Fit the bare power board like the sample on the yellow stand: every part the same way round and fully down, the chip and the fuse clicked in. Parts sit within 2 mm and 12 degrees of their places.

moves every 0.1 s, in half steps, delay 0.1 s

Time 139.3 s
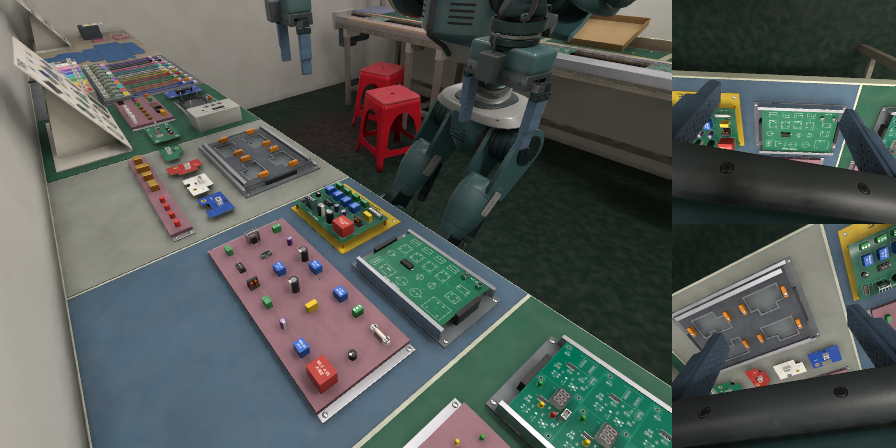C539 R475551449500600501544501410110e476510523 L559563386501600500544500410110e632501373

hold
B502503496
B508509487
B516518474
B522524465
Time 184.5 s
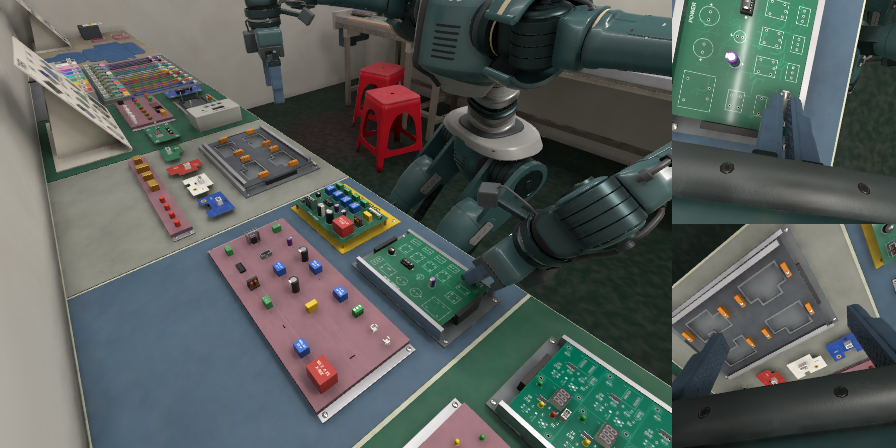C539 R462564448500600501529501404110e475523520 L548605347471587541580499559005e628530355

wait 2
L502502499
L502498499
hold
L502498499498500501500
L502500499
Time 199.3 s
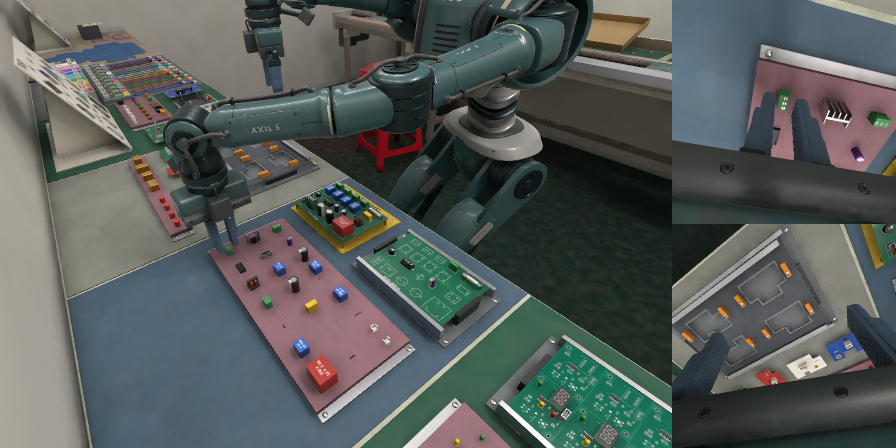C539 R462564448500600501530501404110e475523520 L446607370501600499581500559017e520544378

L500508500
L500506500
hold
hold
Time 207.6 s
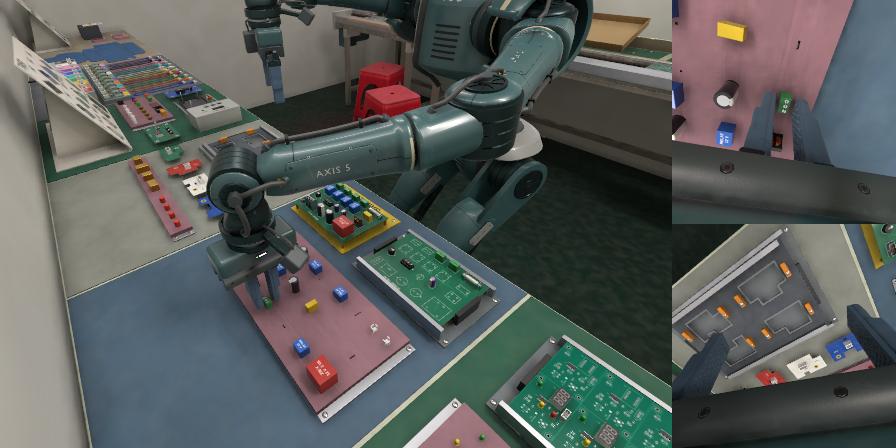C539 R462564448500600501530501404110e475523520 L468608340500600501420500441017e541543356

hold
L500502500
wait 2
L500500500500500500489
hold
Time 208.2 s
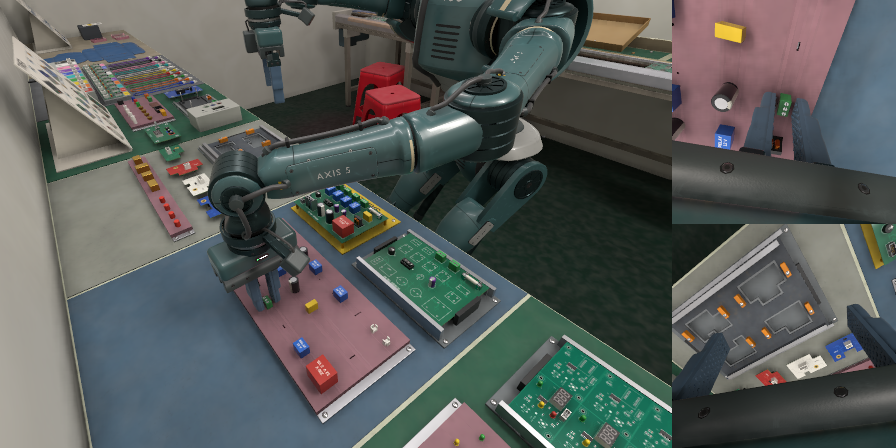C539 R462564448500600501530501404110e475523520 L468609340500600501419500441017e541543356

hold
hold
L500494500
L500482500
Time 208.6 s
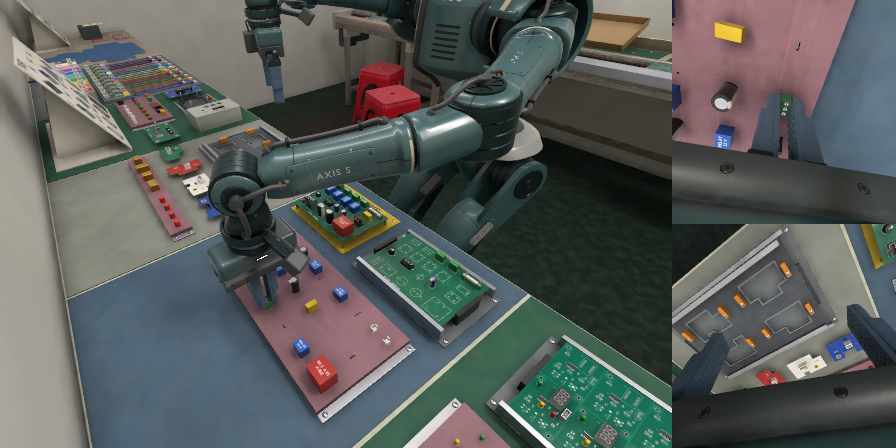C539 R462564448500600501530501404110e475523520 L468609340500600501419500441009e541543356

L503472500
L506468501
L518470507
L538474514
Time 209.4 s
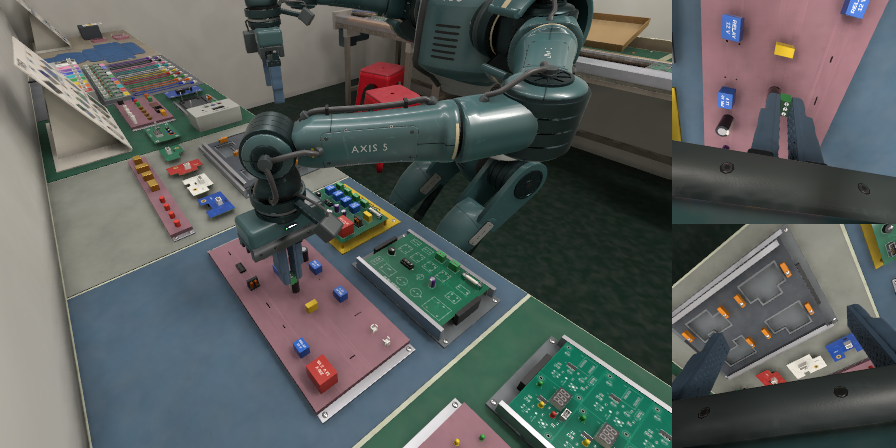C539 R462564448500600501530501404110e475523520 L483599345499600500420499441009e561538345

L603500537
L603502537
L602502539
L602500539
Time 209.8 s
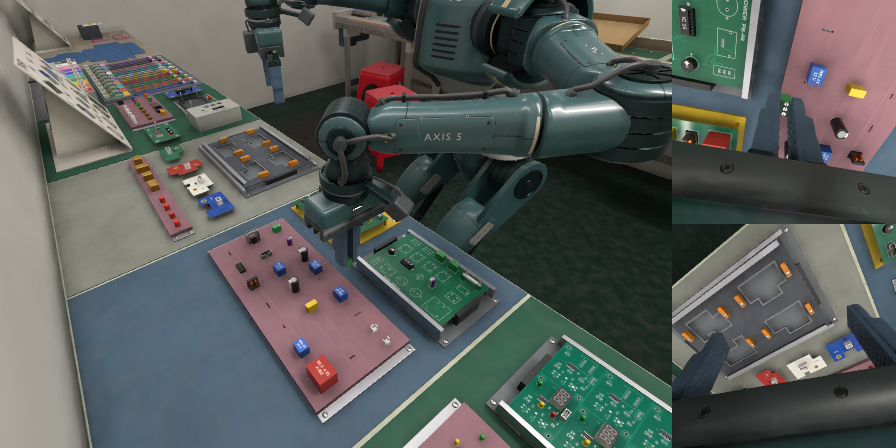C539 R462564448500600501530501404110e475523520 L505599354499600500420499441009e582537342

L602500539
L602502536
L592504533
L576506528
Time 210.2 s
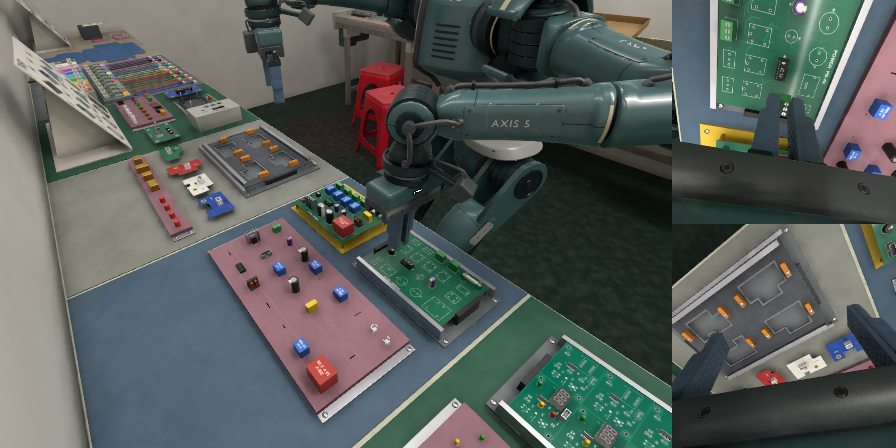C539 R462564448500600501530501404110e475523520 L526599362499600501420500441009e601535343

L550510520502500499500
L524516509
L510520503
L503522500
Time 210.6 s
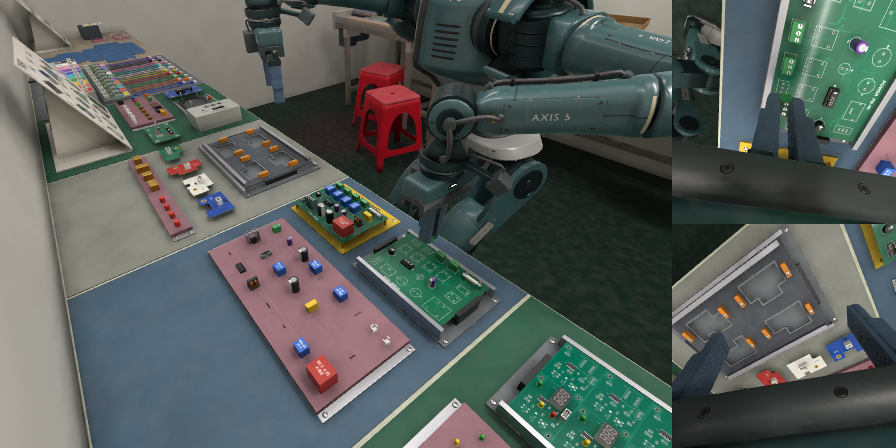C539 R462564448500600501530501404110e475523520 L535601366499600501420500441009e607534345

L500520500
hold
hold
hold
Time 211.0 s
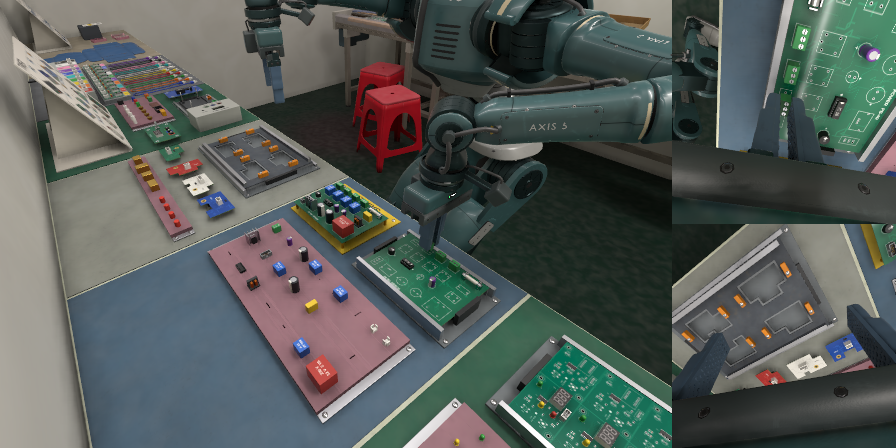C539 R462564448500600501530501404110e475523520 L535604366500600501420501441009e607534345

L500500500
L499502498497498500500
L499506498
L500508500
L500508500
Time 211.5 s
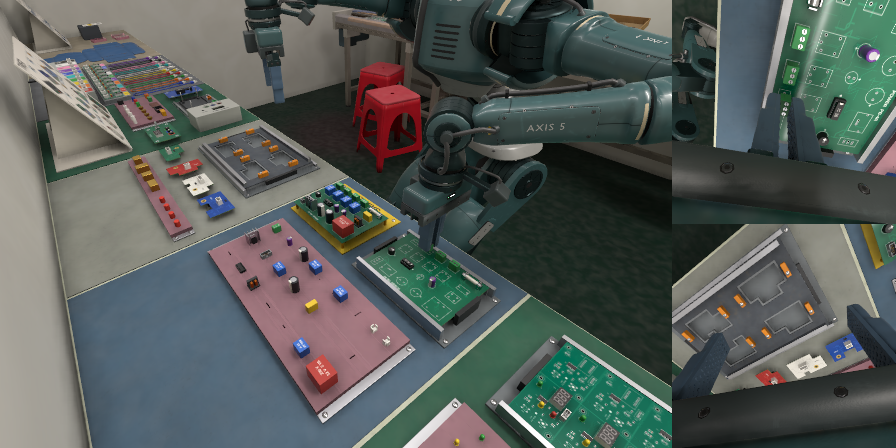C539 R462564448500600501530501404110e475523520 L535605366500600500420500440009e606534345

L502508499
hold
L502510499
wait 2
L502504499
L502498499
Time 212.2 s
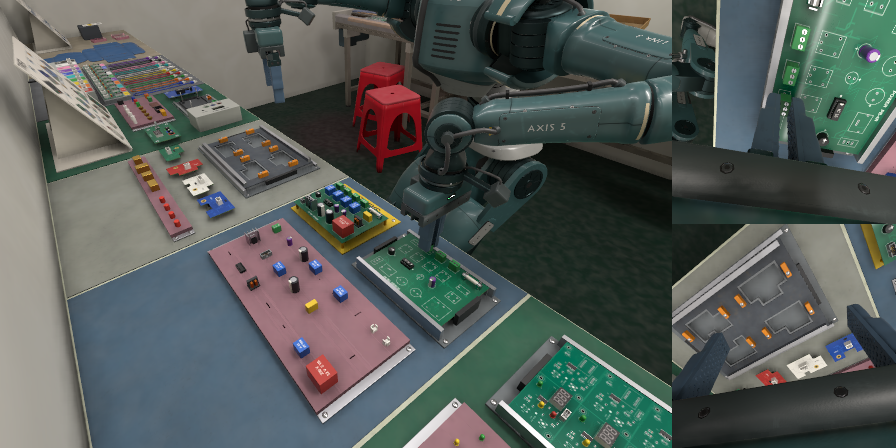C539 R463564448500600501530501404110e475523520 L535605366499600500420500440009e606534345

L502496499502500499500
L500498500504500499500
L500502500
L500508500
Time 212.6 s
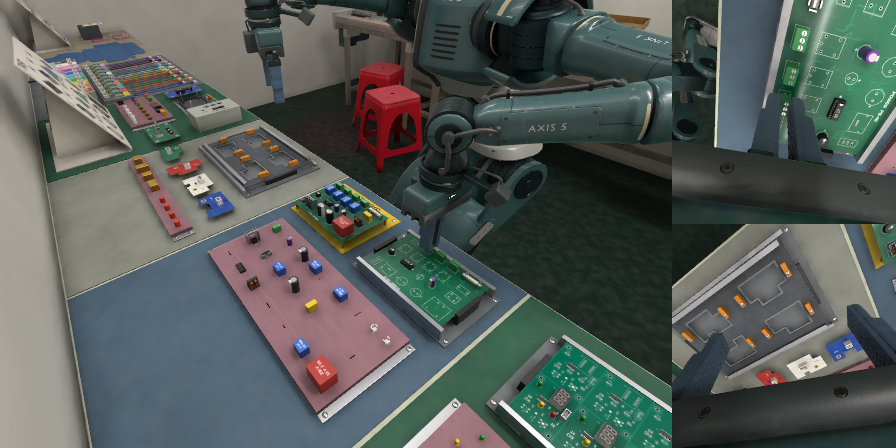C539 R462564448500600501530501404110e475523520 L535605365500600502420501440009e606534345

L500508500
L500508500
L500510500
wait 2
L500504500
L501498502
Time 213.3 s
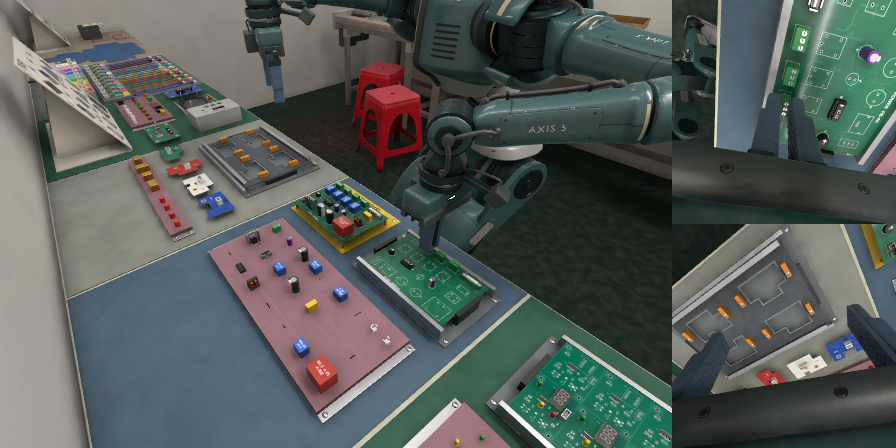C539 R463564448500600501530501404110e475523520 L535605366500600502420501440009e606534345

hold
L500498500498500501500
L500502500
L500506500
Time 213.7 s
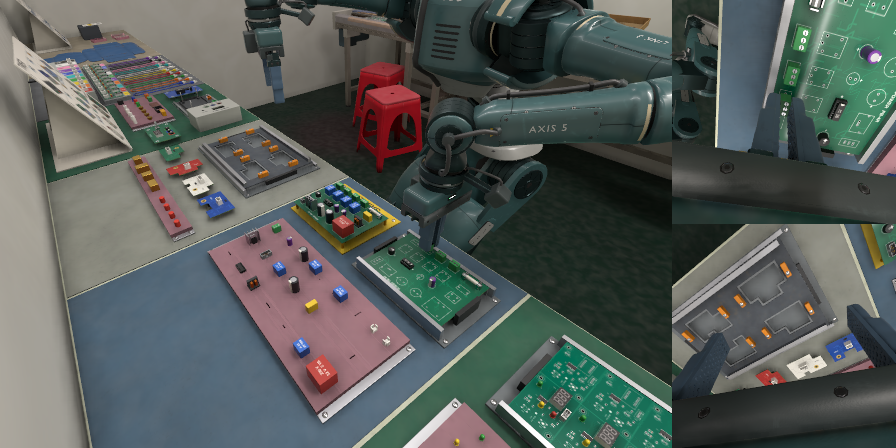C539 R462564448500600501530501404110e475523520 L535605366500600502420501440009e606534345

L500508500
L500506500
hold
hold
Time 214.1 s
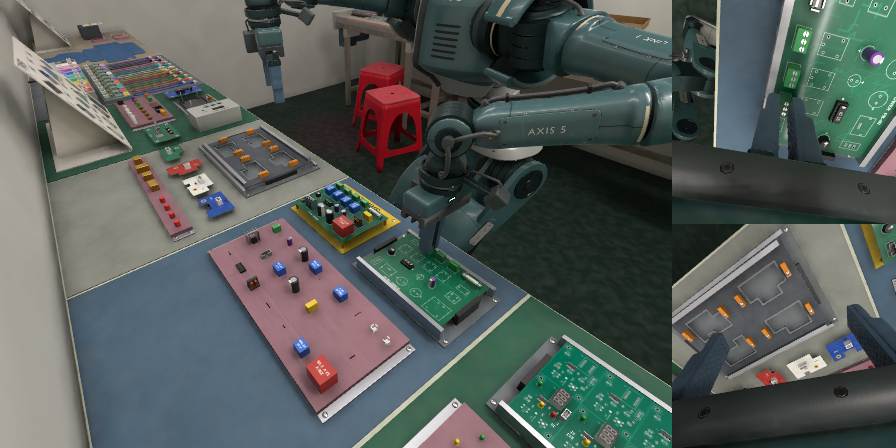C539 R462564448500600501530501404110e475523520 L535606366500600502420501440009e606534345

L500502500500500500510
L500502500500500500508
L500500500
hold
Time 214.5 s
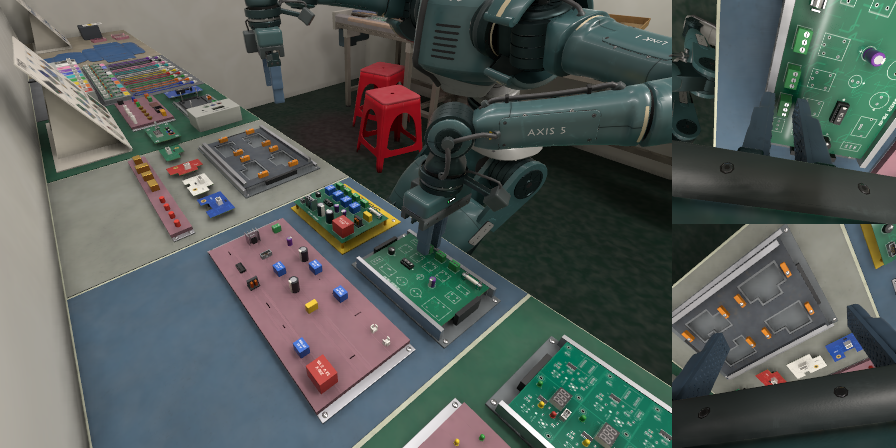C539 R462564448500600501530501404110e475523520 L535606366500600502420501440017e606534345

L500498500
L500488500
L498478501
L488474504500492500500
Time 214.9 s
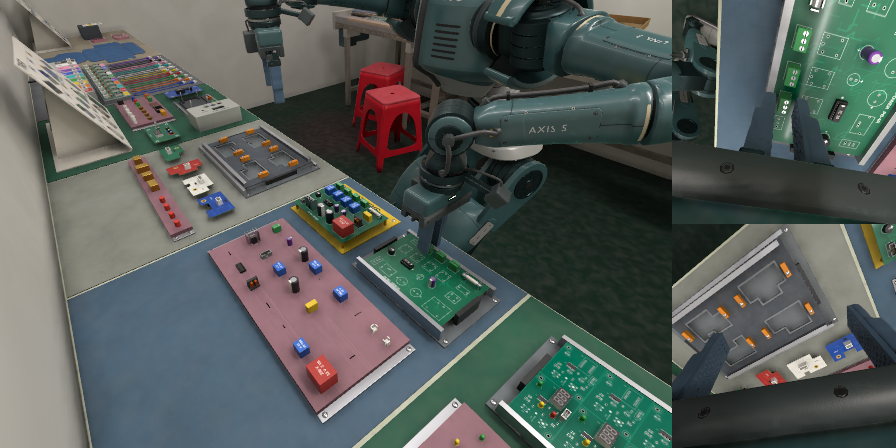C539 R462564448500600501530501404110e475523520 L535604366500600501420501440017e607534345

L473476508500482500500
L445480514500466500500
L422486523500450500500
L406494528500440500500e393512488
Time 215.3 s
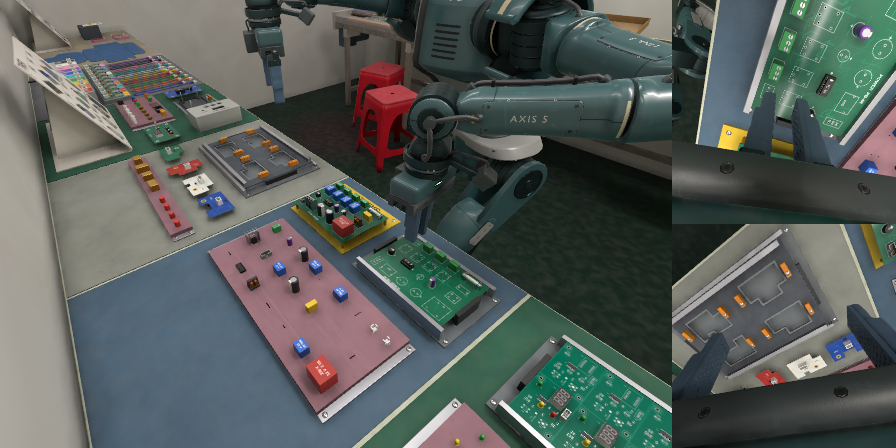C539 R462564448500600501530501404110e475523520 L525599369499600501436500423017e596536342

L397498530500434500500e385508497
L394498529500432500500e382506506
L396500531500432500500
L397500530498432501500
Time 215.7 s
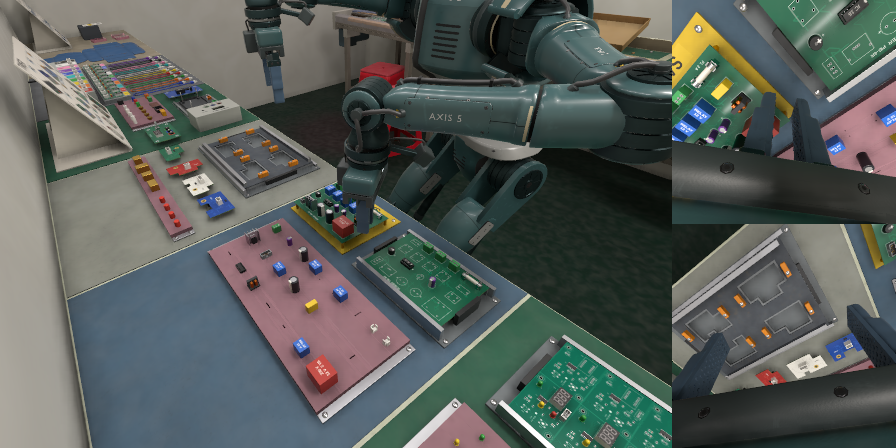C539 R462564448500600501530501404110e475523520 L503599375500600500480500402017e571538343

L396500531498432501500
L396502531500432500500
L397506530500432500500
L403512528501436502500
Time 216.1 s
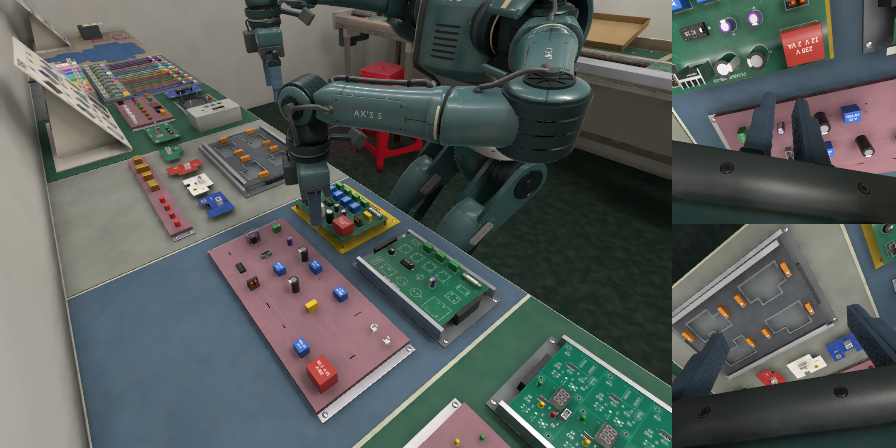C539 R462564448500600501530501404110e475523520 L480600381500600499530499404017e549540351

L414518525501444502500e428506547
L438524517500458503500
L460522510498472501500
L482516503
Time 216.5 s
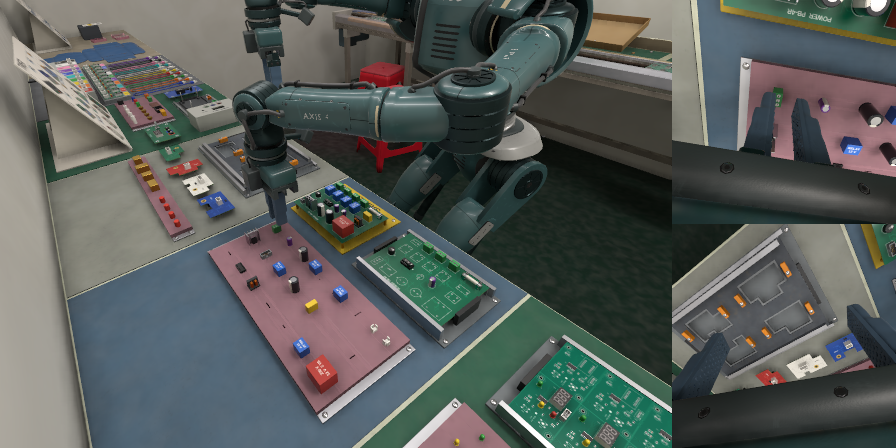C539 R462564448500600501530501404110e475523520 L466604385500600499558499419017e536542359

hold
hold
hold
hold
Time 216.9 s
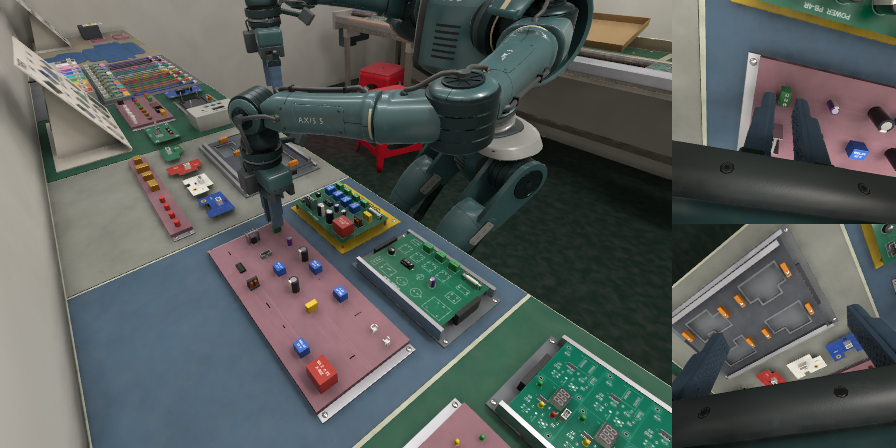C539 R462564448500600501530501404110e475523520 L465605385500600499559499420017e536543359

L501508502501500502500
L501516502
L503518500
L500514500
L500510500
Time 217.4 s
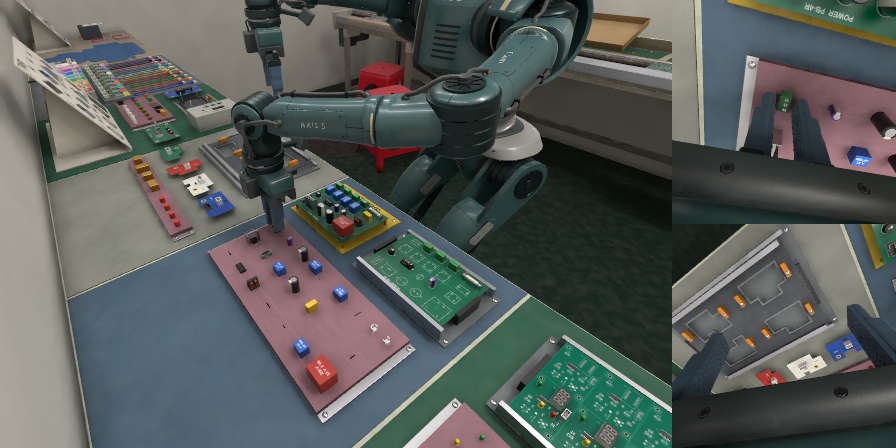C539 R462564448500600501530501404110e475523520 L466608385499600500559500420017e536544359

L500506500
hold
hold
hold
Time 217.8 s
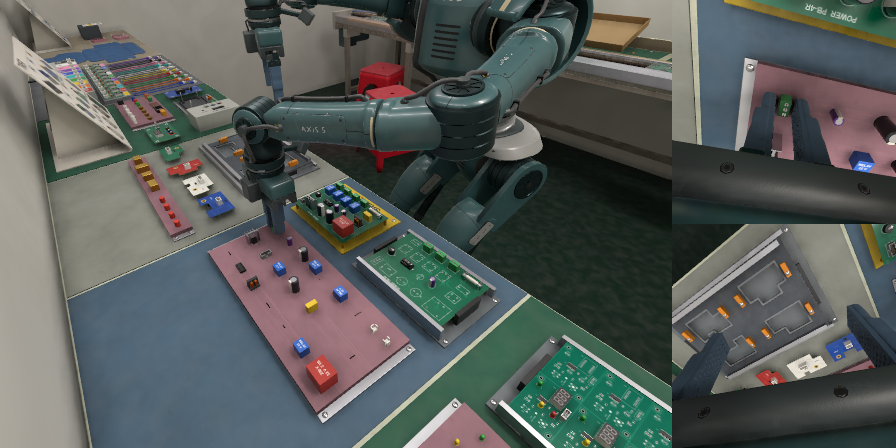C539 R462564448500600501530501404110e475523520 L466609385499600500559500420017e536544359

L500500500500500500489
hold
hold
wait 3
L500492500
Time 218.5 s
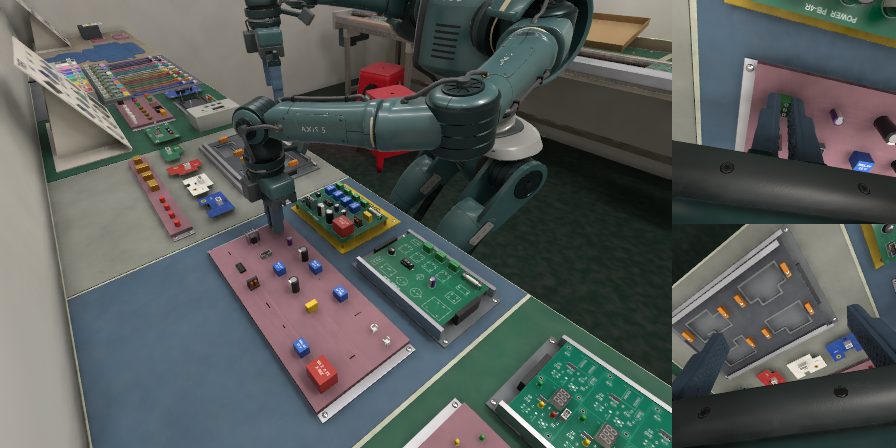C539 R462564448500600501530501404110e475523520 L466609385499600500559500420009e536544359

L500480500
L507470500500504500500
L519466496500512500500
L540464490500528500500
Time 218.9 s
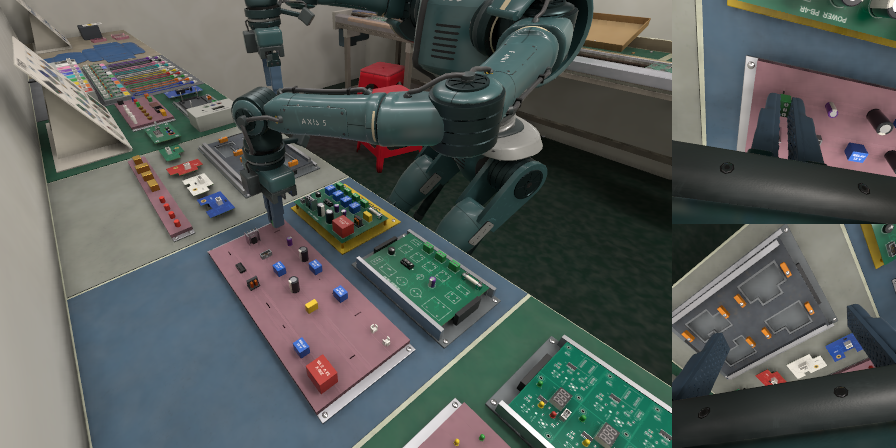C539 R462564448500600501530501404110e475523520 L468604385499600500556500417009e538542358

L566466485500546500500
L588472481500560500500
L600478477500570500500e587480452
L606486475500574500500
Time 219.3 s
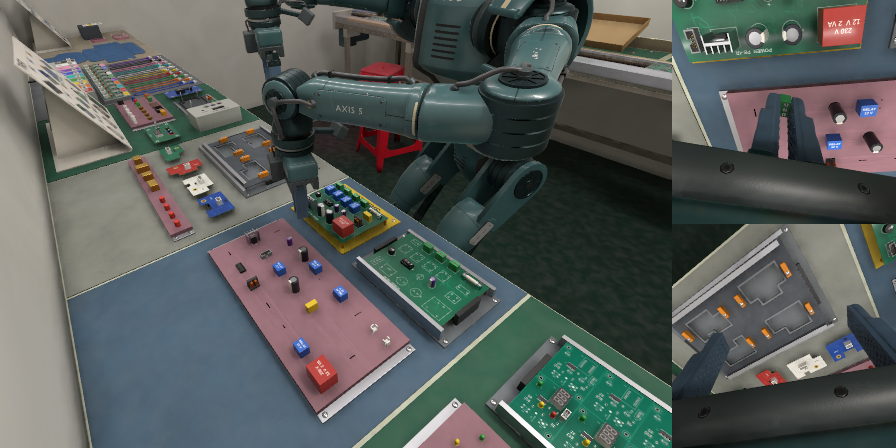C539 R462564448500600501530501404110e475523520 L485597381499600500518500402009e553539348

L608494477500574497500
L608502477500574497500
L608502477499574498500
L606502475500574500500
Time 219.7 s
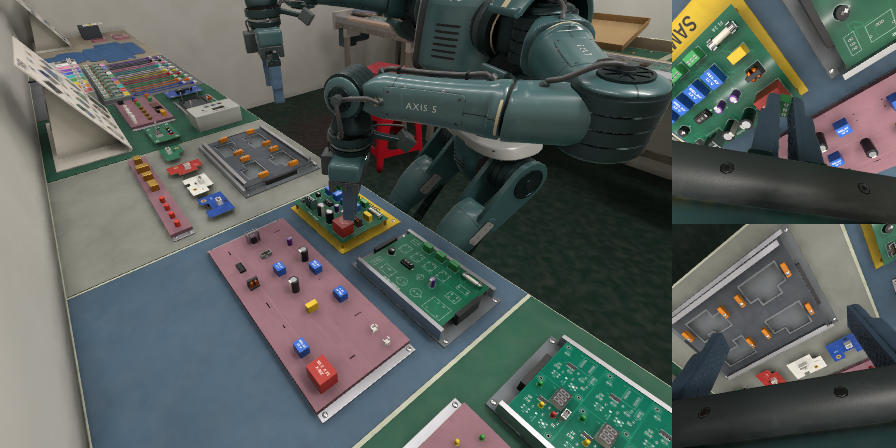C539 R462564448500600501530501404110e475523520 L508596376499600500464500407009e575537342

L605502476502572499500
L596506478500566497500
L578512484499554498500
L553520487500538500500
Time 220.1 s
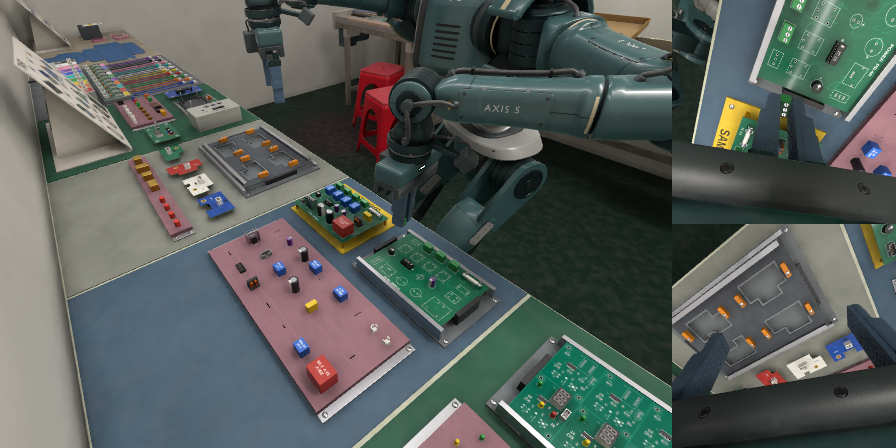C539 R463564448500600501530501404110e475523520 L528597372499600501425500433009e597536343

L527526492500520500500
L509528496
L503528500
L500520500500500500500
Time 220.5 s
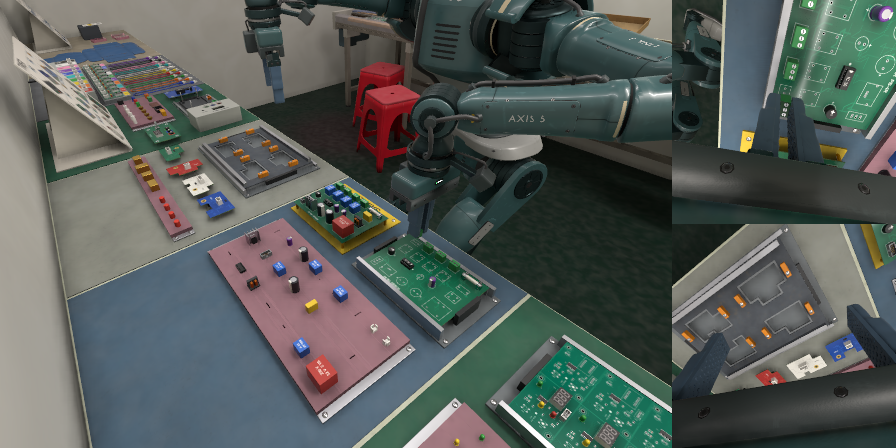C539 R462564448500600501530501404110e475523520 L531603371500600501420500440009e601535343

L500510500
hold
hold
hold
L500500500499500498500
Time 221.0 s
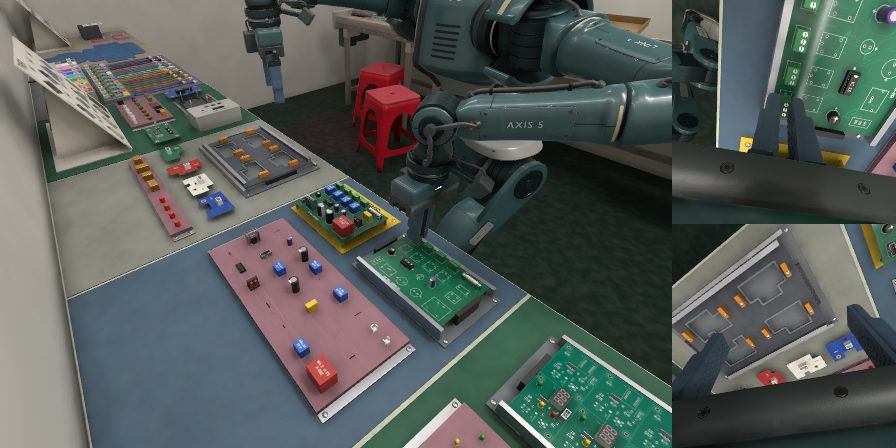C539 R462564448500600501530501404110e475523520 L531604371499600502420500440009e601536343

L498502501497500500500
L497506500
L500508500
L500508500
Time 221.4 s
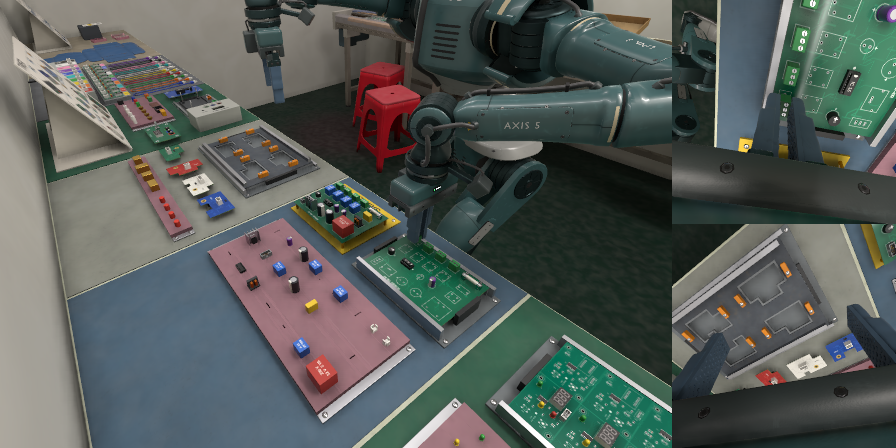C539 R462564448500600501530501404110e475523520 L531605371500600500420500440009e600536343

L500506500
L500504500
hold
hold
L500502500500500500516
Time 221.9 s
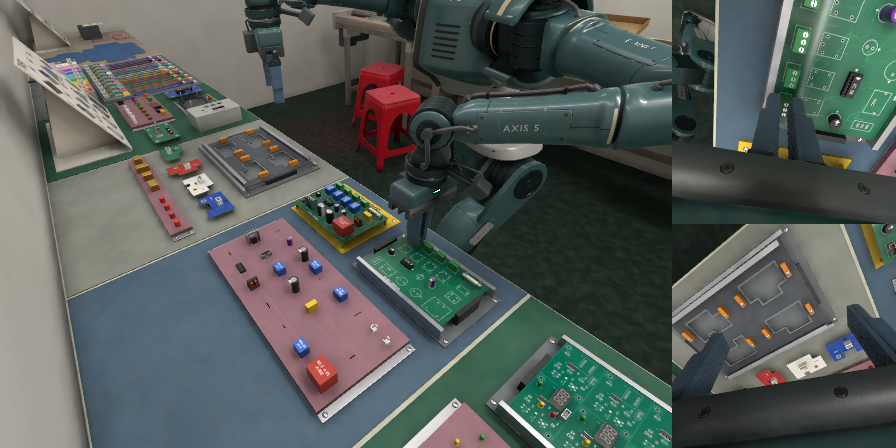C539 R462564448500600501530501404110e475523520 L531606371500600500420500440009e600536343

hold
L500500500
hold
L500492500
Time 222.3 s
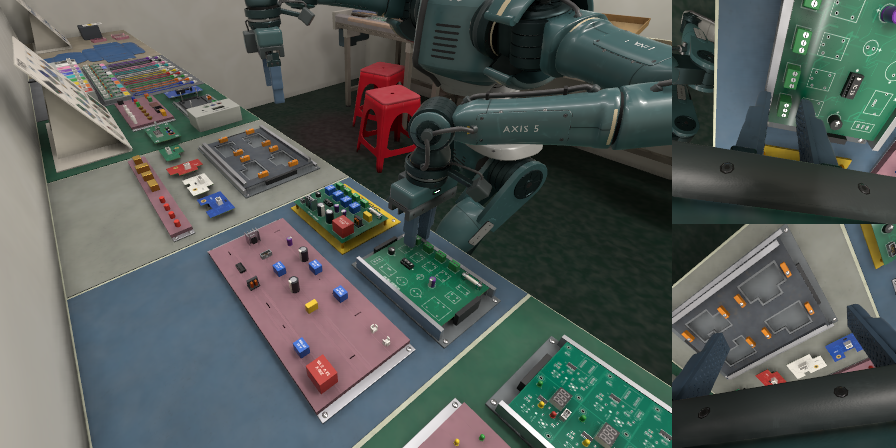C539 R462564448500600501530501404110e475523520 L531606371500600500420500440025e600536343

L500482500
L499476498
L496474498
L484476489
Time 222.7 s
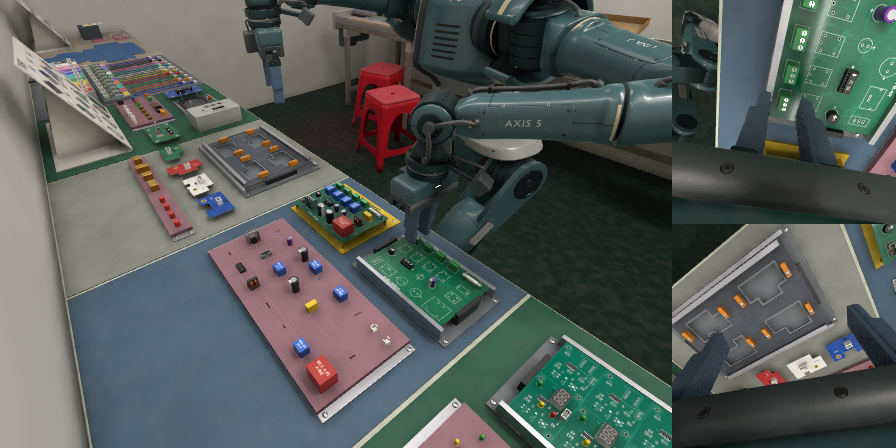C539 R462564448500600501530501404110e475523520 L531602371499600500420500440025e600535343

L466482475
L443488461
L425494447
L413498438e428504494
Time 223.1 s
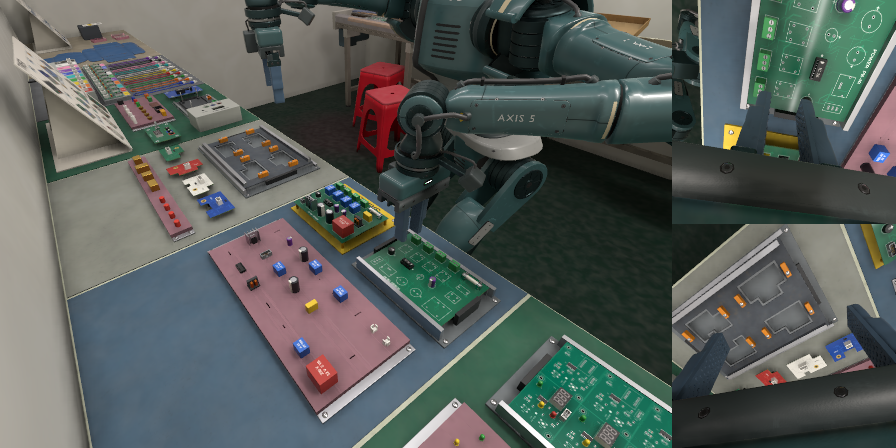C539 R462564448500600501530501404110e475523520 L522599365500600500420500440025e592537342

L409500433500500500500e426502498
L408500434e420504503
L411504435e420508507
L412510436e421506512
